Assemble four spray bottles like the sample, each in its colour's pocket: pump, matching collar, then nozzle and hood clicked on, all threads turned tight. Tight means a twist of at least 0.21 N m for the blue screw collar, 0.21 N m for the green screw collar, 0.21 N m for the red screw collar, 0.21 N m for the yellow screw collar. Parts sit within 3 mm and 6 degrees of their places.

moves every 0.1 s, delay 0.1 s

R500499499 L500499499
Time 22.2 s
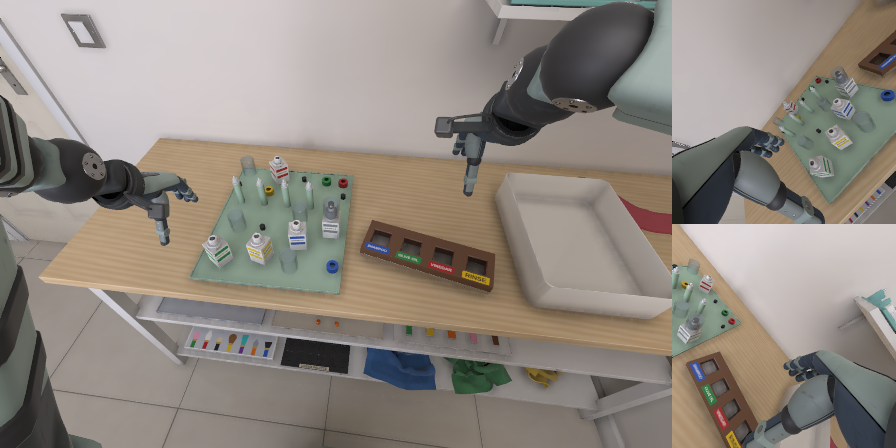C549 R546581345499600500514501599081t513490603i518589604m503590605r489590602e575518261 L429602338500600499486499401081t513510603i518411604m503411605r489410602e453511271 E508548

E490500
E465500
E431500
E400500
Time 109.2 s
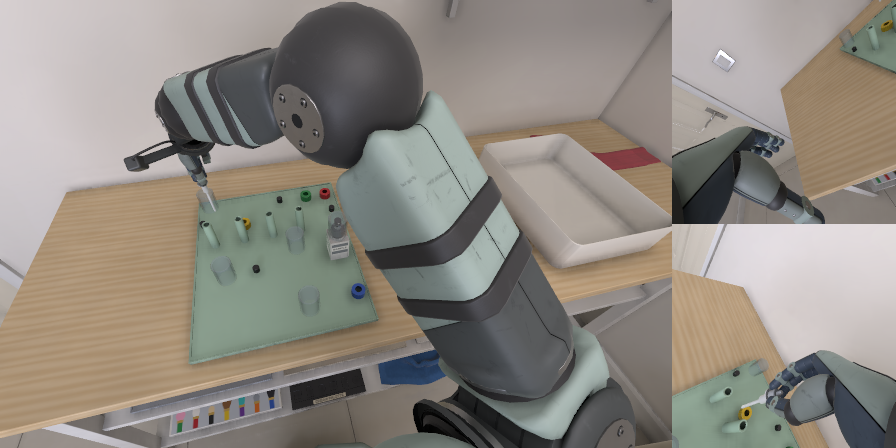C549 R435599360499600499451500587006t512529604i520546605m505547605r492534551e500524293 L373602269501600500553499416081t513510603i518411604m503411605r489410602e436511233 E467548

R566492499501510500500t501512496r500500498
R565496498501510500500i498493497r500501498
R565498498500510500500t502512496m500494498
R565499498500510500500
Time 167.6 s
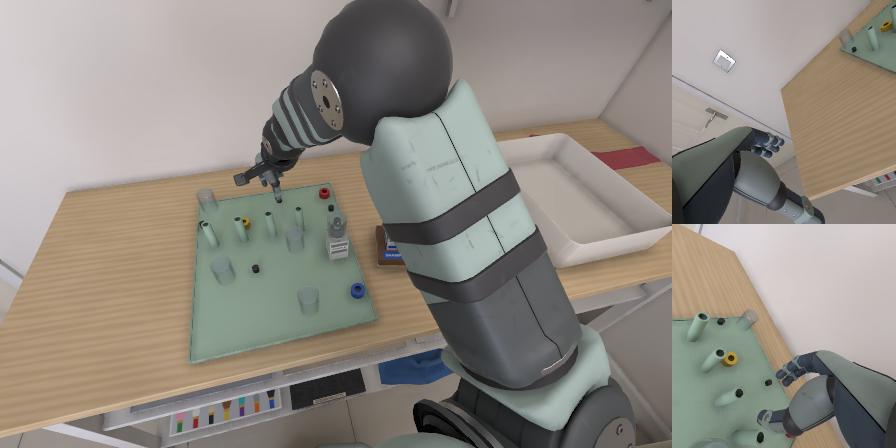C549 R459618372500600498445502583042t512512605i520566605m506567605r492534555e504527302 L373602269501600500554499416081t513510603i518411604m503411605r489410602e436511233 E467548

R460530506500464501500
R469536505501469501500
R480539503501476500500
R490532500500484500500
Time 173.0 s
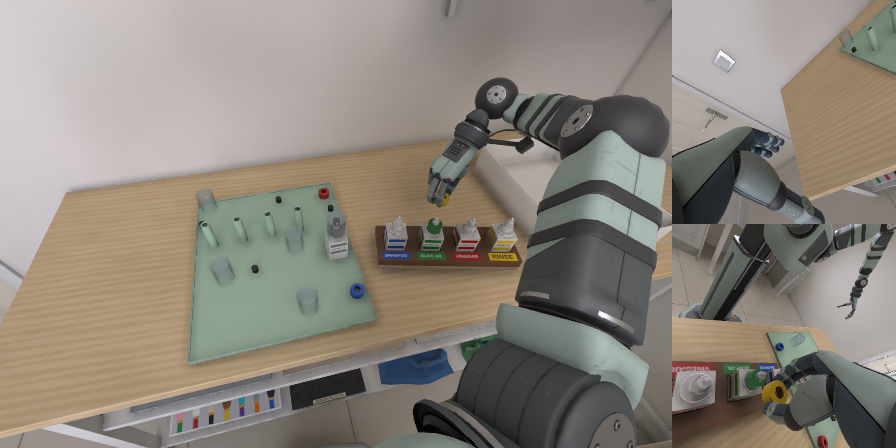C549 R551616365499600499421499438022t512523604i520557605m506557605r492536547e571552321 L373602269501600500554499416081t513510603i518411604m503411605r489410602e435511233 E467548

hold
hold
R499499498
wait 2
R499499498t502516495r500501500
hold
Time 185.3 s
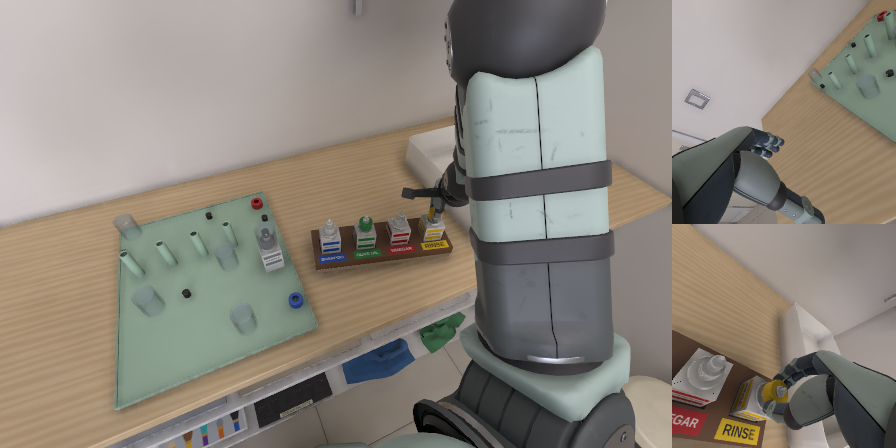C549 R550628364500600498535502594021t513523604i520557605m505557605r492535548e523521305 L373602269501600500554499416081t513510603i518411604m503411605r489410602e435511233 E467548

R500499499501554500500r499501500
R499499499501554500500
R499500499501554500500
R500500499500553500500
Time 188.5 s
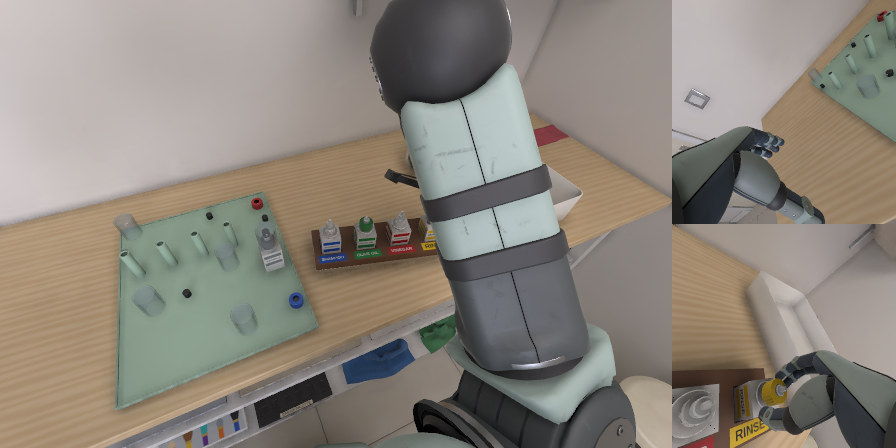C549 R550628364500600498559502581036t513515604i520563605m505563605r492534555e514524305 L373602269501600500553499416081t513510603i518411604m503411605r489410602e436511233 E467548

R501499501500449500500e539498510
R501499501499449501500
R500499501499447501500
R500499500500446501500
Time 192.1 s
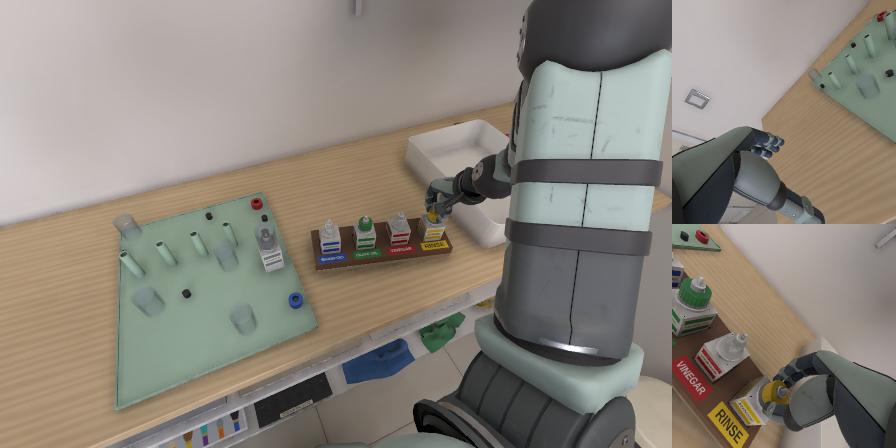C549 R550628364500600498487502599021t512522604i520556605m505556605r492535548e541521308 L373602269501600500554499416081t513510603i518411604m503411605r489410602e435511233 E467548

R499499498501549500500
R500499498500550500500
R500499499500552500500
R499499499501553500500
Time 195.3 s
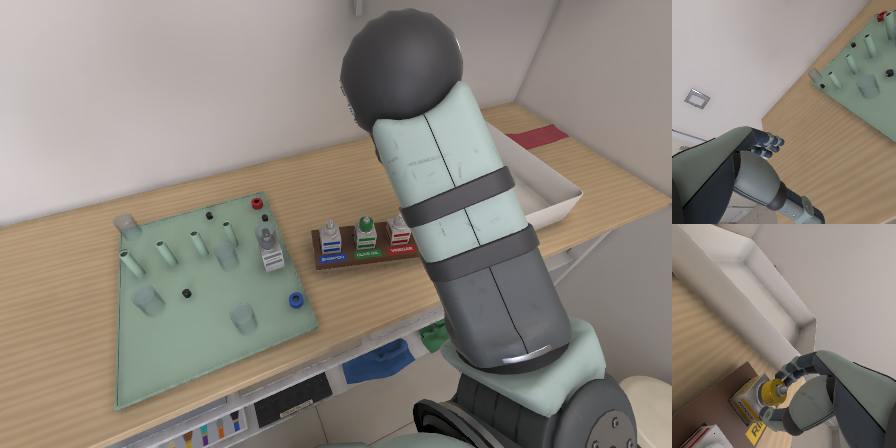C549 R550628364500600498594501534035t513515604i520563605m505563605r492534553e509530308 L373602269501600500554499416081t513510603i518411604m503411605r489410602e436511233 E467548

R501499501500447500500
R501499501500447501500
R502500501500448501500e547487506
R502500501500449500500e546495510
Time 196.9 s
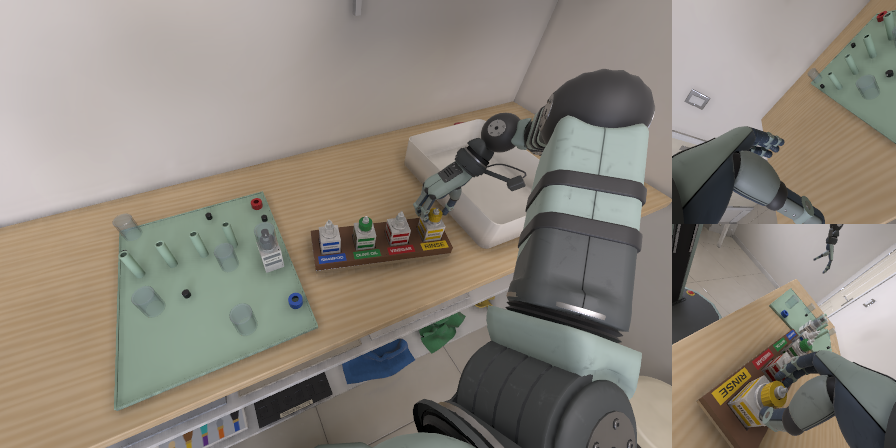C549 R550628364500600498405499467035t513515604i520563605m505563605r492534555e563545322 L373602269501600500553499416081t513510603i518411604m503411605r489410602e435511233 E467548

R501499498500476500500
R500499498500491500500
hold
hold
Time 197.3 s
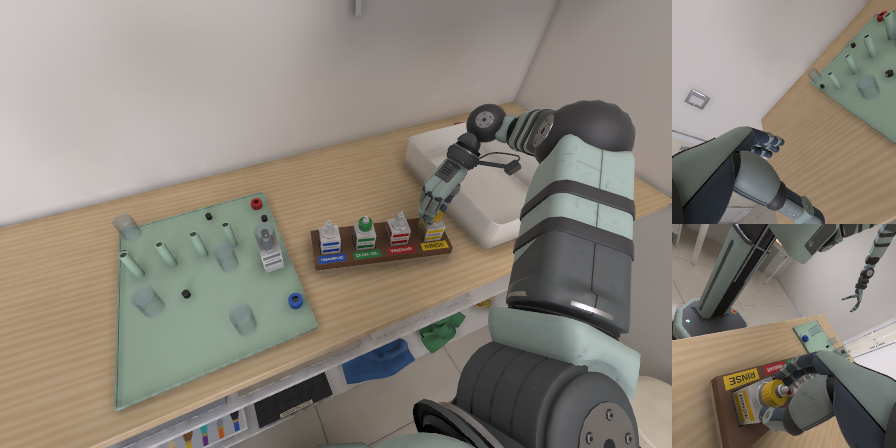C549 R550628364500600498420499440035t513515604i520563605m505563605r492534555e567555324 L373602269501600500553499416081t513510603i518411604m503411605r489410602e435511233 E467548

R499499497t500501500i500498500m500499500
Rt500504500i500494500m500495500e498494498
R499499498
Rt500504500i500494500m500495500
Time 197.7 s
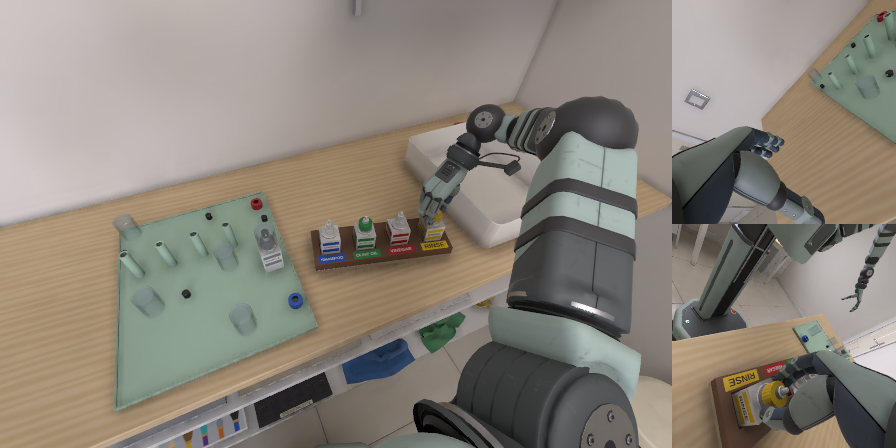C549 R550628364500600498419499441030t513517604i520560606m505561605r492534555e566553324 L373602269501600500554499416081t513510603i518411604m503411605r489410602e435511233 E467548

R499499498t500504500i500495500m500495500
R499499498501503500500t500501500m500495500
R499499498501516499500t500505499i499497499m500498499r500500499
R500499498500532499500t501512497i498494498m500496498r500500497
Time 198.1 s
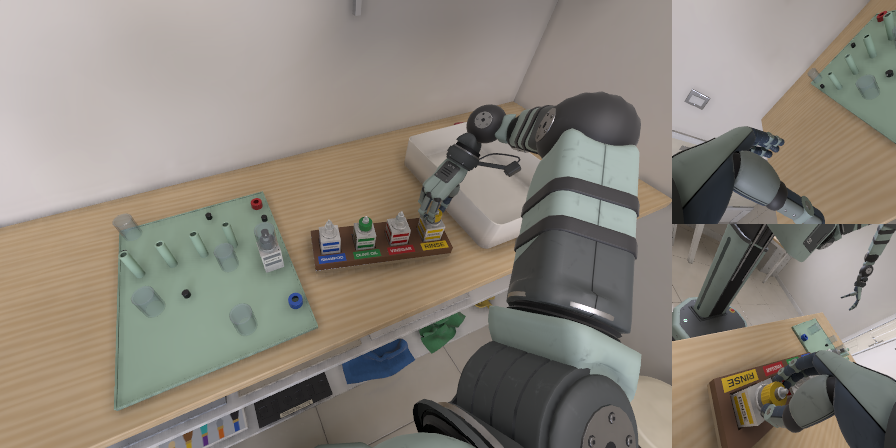C549 R549628364500600499417499445025t513519604i521555606m505556606r492534555e566552323 L373602269501600500554499416081t513510603i518411604m503411605r489410602e435511233 E467548

R500499499500544500500t502518495i498493497m500495497
R500499499500550500500m500494498e492465483
R501499499500552499500t503518495i499491497m500492497r500500498e487466483
R501499499501553499500t503517496r500500498
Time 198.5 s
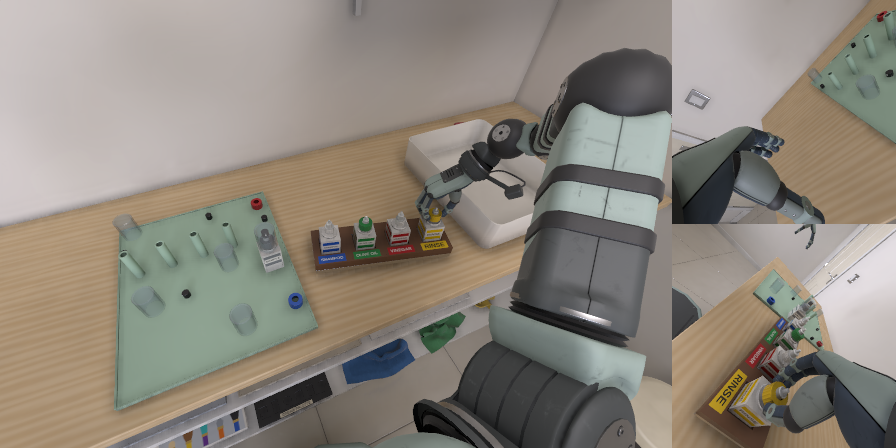C549 R550628364500600498400501507022t511521604i520555605m505556605r492534553e562540319 L373602269501600500554499416081t513510603i518411604m503411605r489410602e435511233 E467548

R500499500501553499500r500500498
R500499500501553499500r500500498
R500499499501552499500
R500499498501552499500t504517495m499492497r500500498
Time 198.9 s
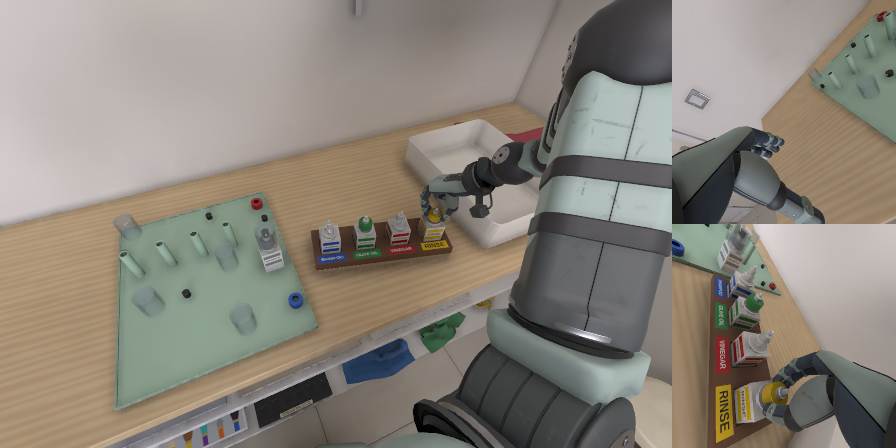C549 R550628365501600497435502576022t511521604i520555605m506556605r492534550e554527311 L373602269501600500554499416081t513510603i518411604m503411605r489410602e435511233 E467548

R500499499501552500500
R499499499501551500500t504518495i498490498m499491497r500501498
R499499498501549500500
R499499498501549499500i498489497
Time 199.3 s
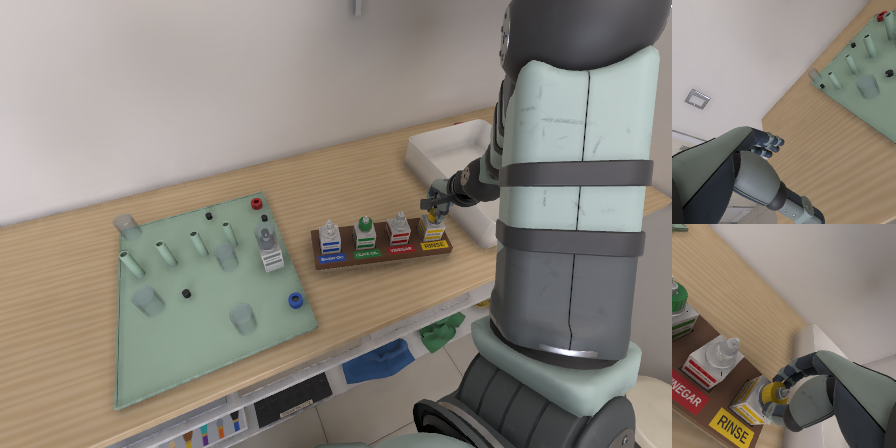C549 R550629364500600498505502600022t512521604i520555605m505556605r492535548e537520307 L373602269501600500554499416081t513510603i518411604m503411605r489410602e435511233 E467548

R500500498501550500500t504519494r500501499
R499500498501552500500
R500500498501554500500
R500500498501554500500
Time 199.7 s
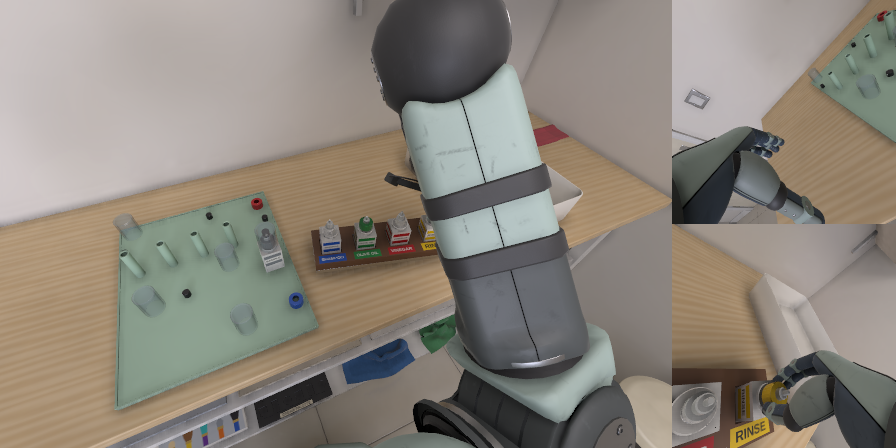C549 R550629364500600499571500570021t513521604i520555605m505556605r492536547e514524305 L373602269501600500554499416081t513510603i518411604m503411605r489410602e436511233 E467548

R500500499500554500500
R499500499500553500500
R500500499501553501500
R500500499500553501500
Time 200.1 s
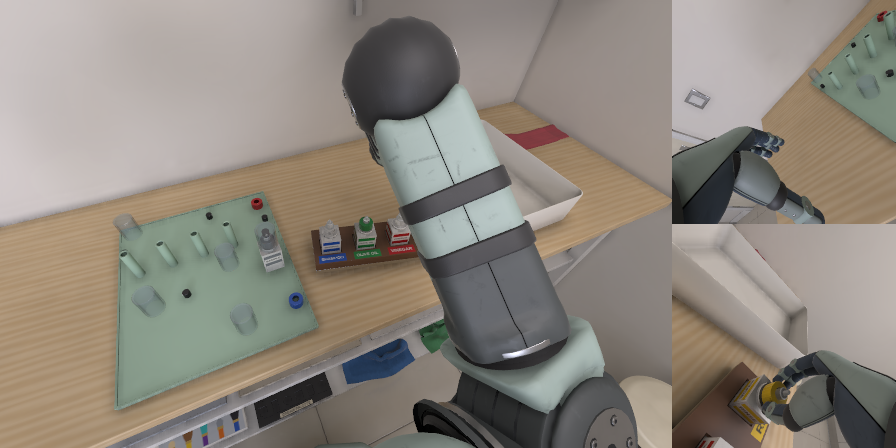C549 R550629364501600500600499498021t513521604i520555605m505555605r492536547e509531310 L373602269501600500554499416081t513510603i518411604m503411605r489410602e436511233 E467548

R501500499500553501500
R501500499500553500500
R501500499500549500500
R501500499500543501500
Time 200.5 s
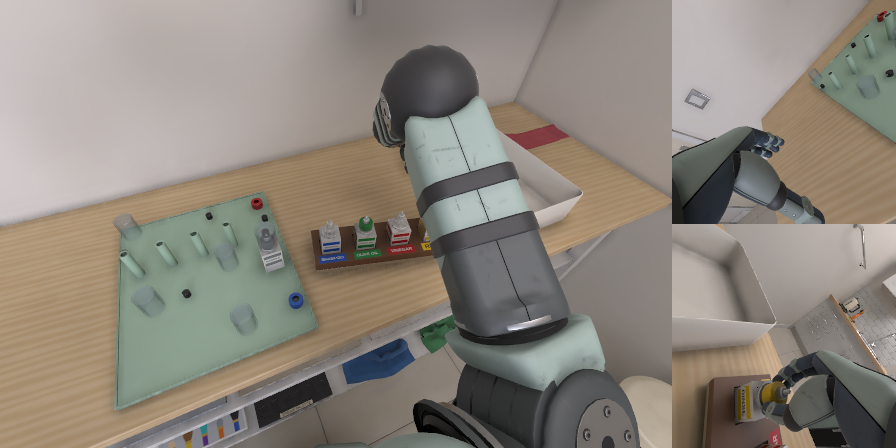C549 R550629364501600500569499428021t513521604i520555605m505555605r492536547e519540320 L373602269501600500553499416081t513510603i518411604m503411605r489410602e435511233 E467548

R500500499500528501500
R500500499499512500500
hold
hold
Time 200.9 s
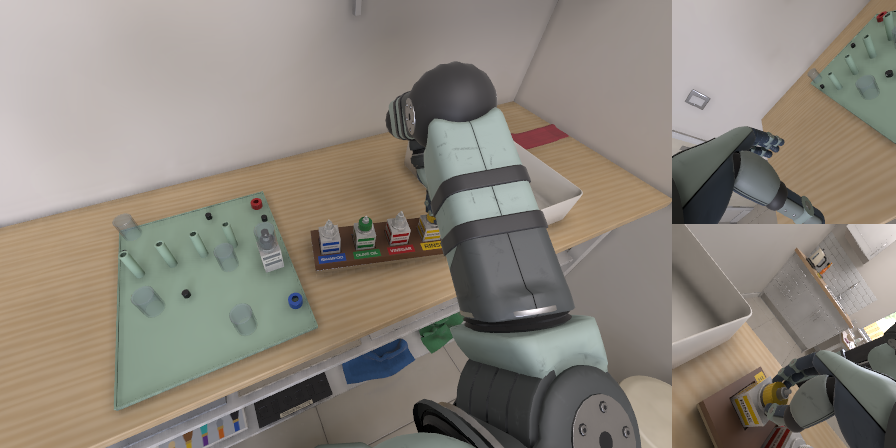C549 R550629364501600499541498409021t510522604i520554605m505556605r492536547e526545326 L373602269501600500554499416081t513510603i518411604m503411605r489410602e435511233 E467548

hold
Rt506516495i498491497m500492497
Rt503508499i499496499m500496499
R499499498t500501500i500501500m499500500
R499499498501499500500t500499500m500501500
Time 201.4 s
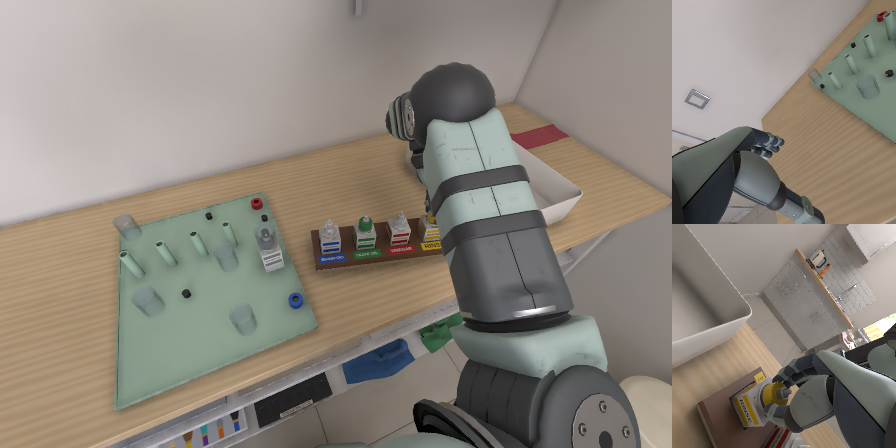C549 R551629364501600499541498409022t510521604i520555605m505556605r492536547e526545326 L373602269501600500554499416081t513510603i518411604m503411605r489410602e435511233 E467548

R499499499501487500500i500501500m500501500
R500499498500473500500t501500500i500501500m500501500
R499499498500463500500t500499500i500502500m500502500
R499498498500458500500t500495500i500506500m500506500r500499501e471484482
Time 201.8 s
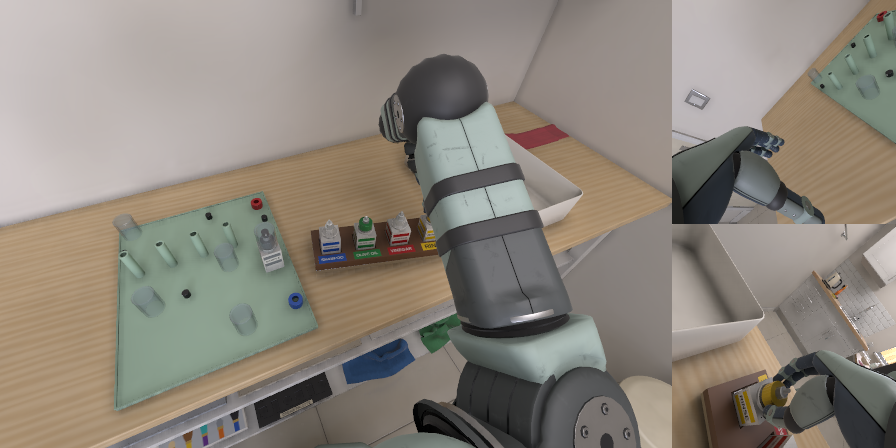C549 R550629364501600499564499423026t510519604i521557606m505558605r492536547e523543323 L373602269501600500554499416081t513510603i518411604m503411605r489410602e435511232 E467548

R499498498500457500500t502495500i499507500m500505500r500499504
R500499498500457500500t502497500i499505500r500498506
R501499498500456500500t502499500i500502500r500499506
R500499499500457500500r500499505
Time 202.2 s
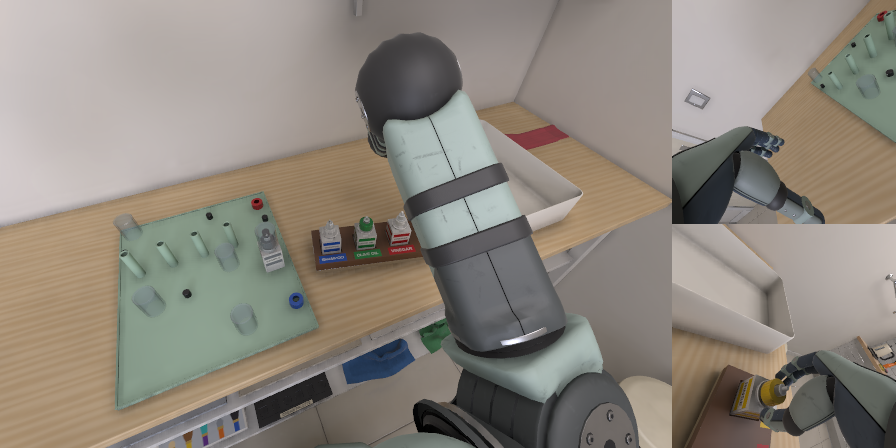C549 R550629364500600499597499478036t511515604i520564606m505563605r492534551e512535315 L373602269501600500554499416081t513510603i518411604m503411605r489410602e436511233 E467548

R500499499500461500500i500499500r500500503
R500499500501467500500
R501499500501481500500
hold
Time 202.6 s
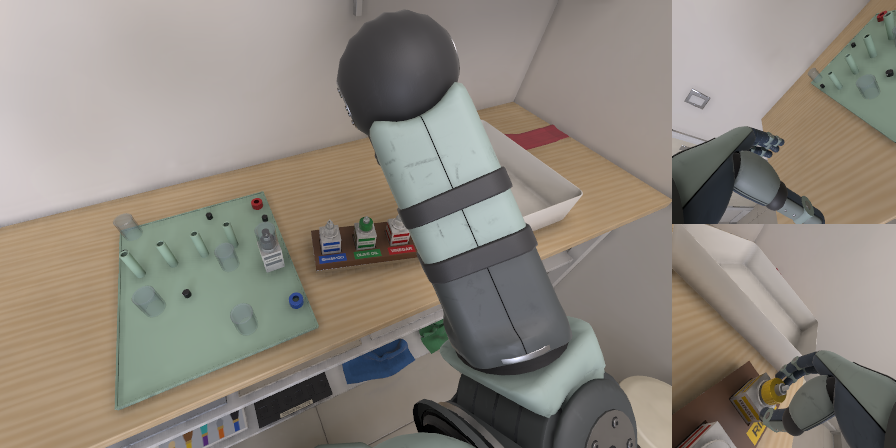C549 R550629364500600499595500530036t512515604i520563606m505563605r492534555e508530308 L373602269501600500553499416081t513510603i518411604m503411605r489410602e435511233 E467548

R501500500500499500500
hold
R500499499
hold
hold
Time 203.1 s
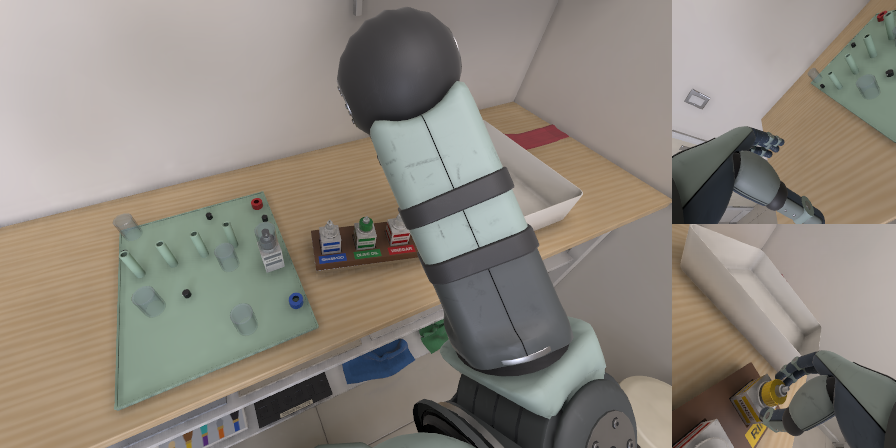C549 R550629364500600499594500533036t512515604i520563606m505563605r492534555e508529307 L373602269501600500553499416081t513510603i518411604m503411605r489410602e435511233 E467548

R501500499
hold
hold
R501499500
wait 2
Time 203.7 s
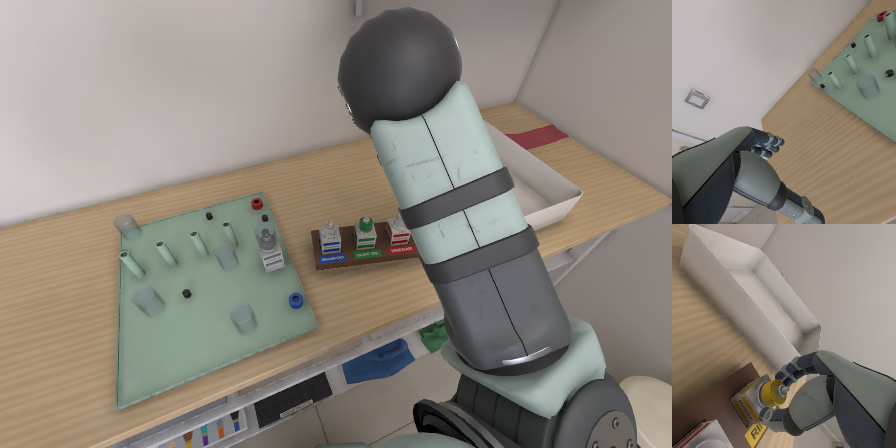C549 R550629364500600499595500533036t512515604i520563606m505563605r492534555e508529307 L373602269501600500554499416081t513510603i518411604m503411605r489410602e435511233 E467548

R501499500t501503500i500496500m500496500
R502499501t501507500i500492500m500493500
R502499500499500500500t500510500i500494500m500490500
Rt500509500i500494500m500495500
Rt500499500i500498500m500499500
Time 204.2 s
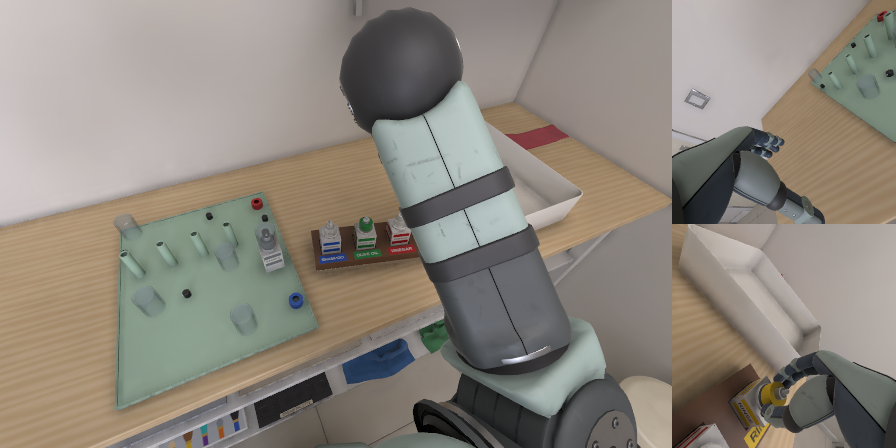C549 R551629364500600499595500533025t513520604i520557606m505557606r492534555e508529308 L373602269501600500554499416081t513510603i518411604m503411605r489410602e435511233 E467548

Rt501509497i499493498m500495497r500500499
Rt502520493i498489496m500490495r500500497
R500500499500502500500t503528489i498486495m500487494
R500500499501514500500t503527490
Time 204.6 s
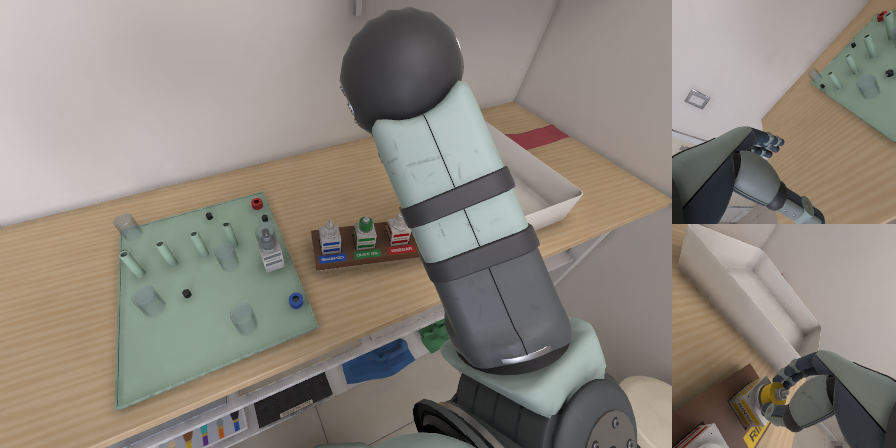C549 R551629364500600498595500533022t513521604i520555605m505556605r492534554e508529308 L373602269501600500554499416081t513510603i518411604m503411605r489410602e435511233 E467548

R500501499501526500500i498486495m499487495r500500498
R499501500500529500500r500500498
R500502499500528500500r500500498
R500501498500526500500
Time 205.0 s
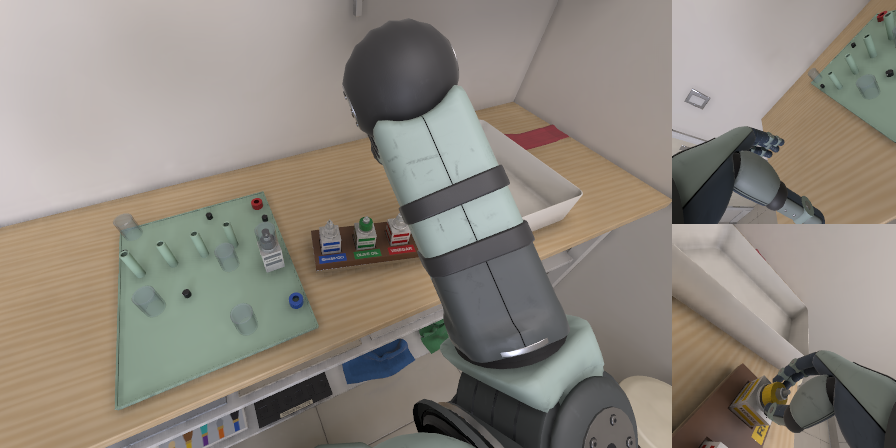C549 R551629365501600499600499503021t509522604i520554605m505556605r492534551e509532311 L373602269501600500554499416081t513510603i518411604m503411605r489410602e435511233 E467548

R500501498500522501500t510526490i498487496m500486494r500500498
R500501498500517501500
R499501498499512500500
R499501498499506500500t514526490m498484493r500501498
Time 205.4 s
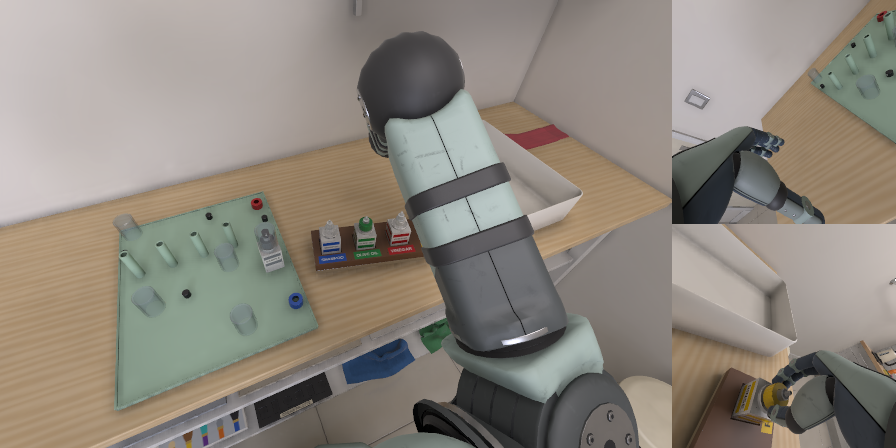C549 R551629365500600500596500471020t506523603i521553605m506557605r492534549e513535315 L373602269501600500553499416081t513510603i518411604m503411605r489410602e435511233 E467548

hold
Rt516526490
hold
Rt512520494i497490497m500489496r500501500
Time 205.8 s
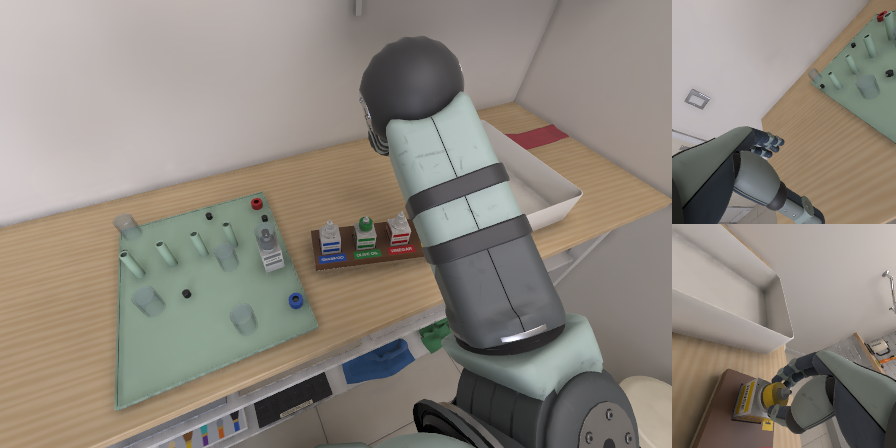C549 R551629365501600499594499466019t506523603i521553605m504556605r492535547e513536316 L373602269501600500554499416081t513510603i518411604m503411605r489410602e435511233 E467548

R500500498t504507499i499497499m500496499
Rt499500500i499500500m500501500r500499500
Rt499500500i500501500r500499500
Rt500499500m500501500
Ri500501500m500501500
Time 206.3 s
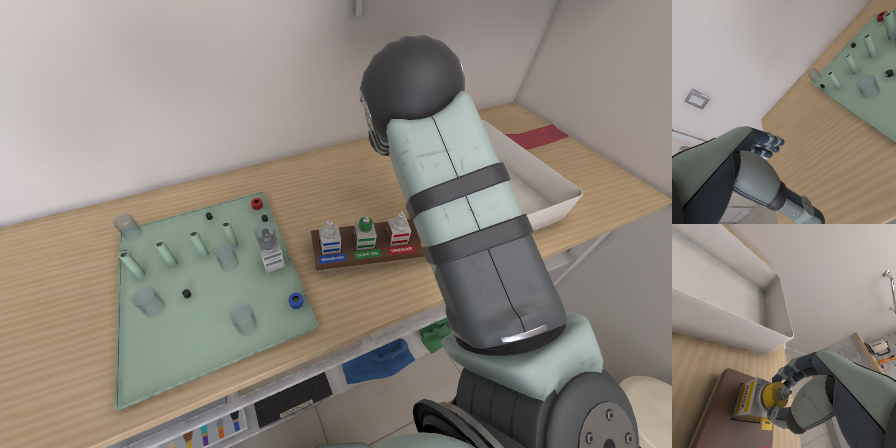C549 R551629364501600499594499466023t505521603i522555605m504558605r492535547e513536316 L373602269501600500553499416081t513510603i518411604m503411605r489410602e435511233 E467548

R500499499500498500500t501497500i500502500m500503500
R500499499500489500500t503493500i499508500m500507500r500500502
R500499499501478500500t505494501i499509500m501506500r500499505e488494489
R500499498501470500500t505497501i499505500m501503500
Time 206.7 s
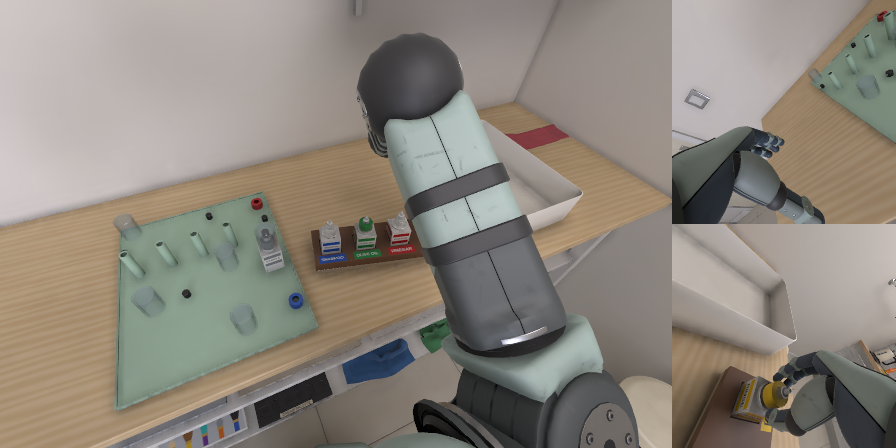C549 R551629364500600498597499477032t507517603i521560606m504563605r492534548e512535315 L373602269501600500553499416081t513510603i518411604m503411605r489410602e435511232 E467548

R500498498500466500500t504499501i499501500m501499500r500499505
R501498499500468500500t503500500r500500504
R501499499500473500500m500499500
R501500500500484500500
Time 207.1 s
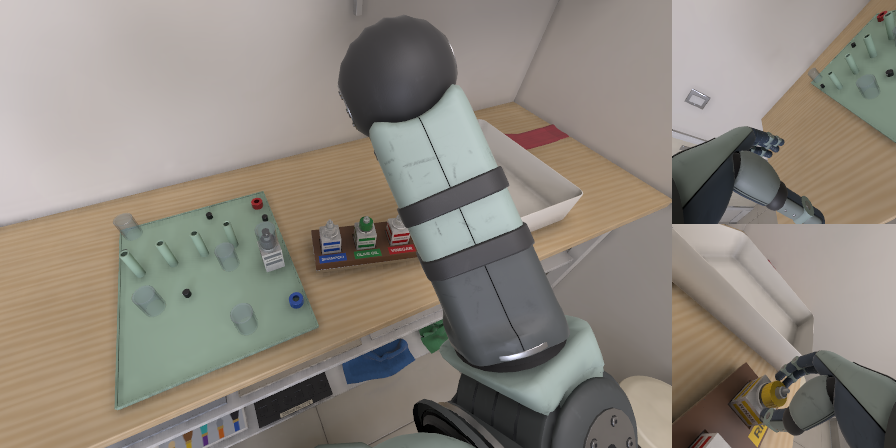C549 R551629364500600499597500523036t512515604i520563606m505563605r492533554e508531309 L373602269501600500554499416081t513510603i518411604m503411605r489410602e436511233 E467548

hold
hold
R500499498500500500500
R500499498
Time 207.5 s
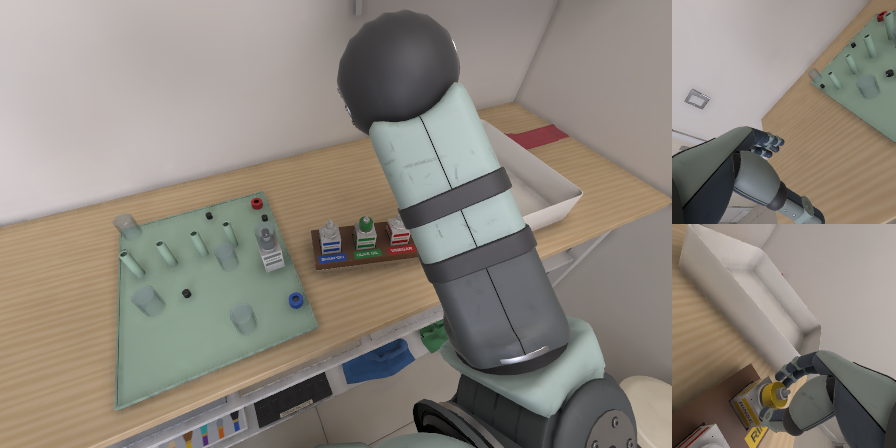C549 R551629364500600499595500532036t512515604i520563606m505563605r492534555e508530308 L373602269501600500553499416081t513510603i518411604m503411605r489410602e435511233 E467548

Rt501501500i500498500m500498500
R501499499500500501500t501505500i500494500m500495500
R501499499t500508500i500491500m500491500
Rt500511500i500494500m500495500
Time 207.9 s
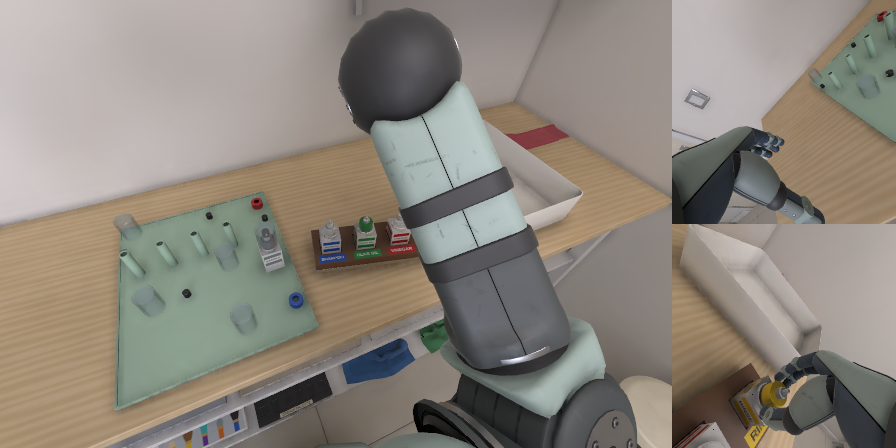C549 R551629364500600499594501533030t513517604i520560606m505560605r492534555e508529308 L373602269501600500554499416081t513510603i518411604m503411605r489410602e436511233 E467548

R500499498t500506501i500494500m500495500
Rt501504499i499496499m500497499
Rt501514495i498491497m500492496r500500498
Rt503524490i498487495m500488494
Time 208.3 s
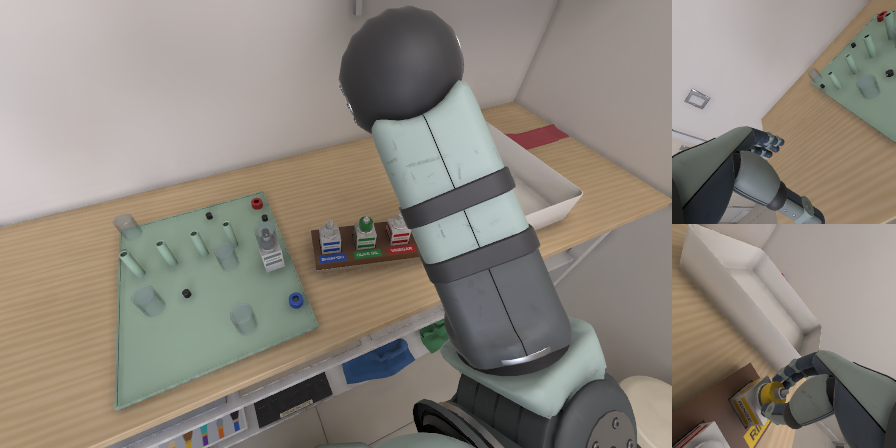C549 R550629364500600499594501533023t513520605i520556606m505556606r492534555e508529308 L373602269501600500554499416081t513510603i518411604m503411605r489410602e436511233 E467548

R501500499500502500500t503527489i498486495m499488494r500500497
R500500499500514500500t503528490i498485495m499487495
R500501499500526500500t503527490r500500498
R500501499500530500500t505527490r500500498
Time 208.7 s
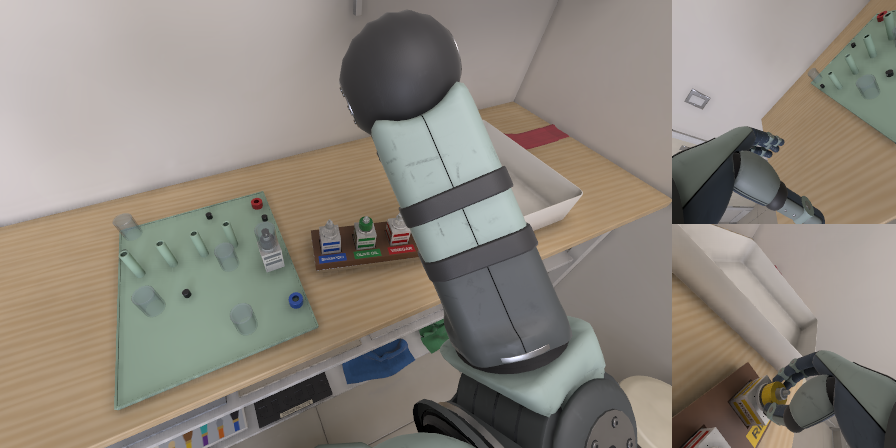C549 R550629364500600499598500520021t510522604i520554605m504555605r492534552e508530308 L373602269501600500554499416081t513510603i518411604m503411605r489410602e435511233 E467548

R500502499500528500500t508527490r500500498
R500501499500525500500
R500501498500522500500t512527490i497487496m500485494r500500498
R500501498500517500500
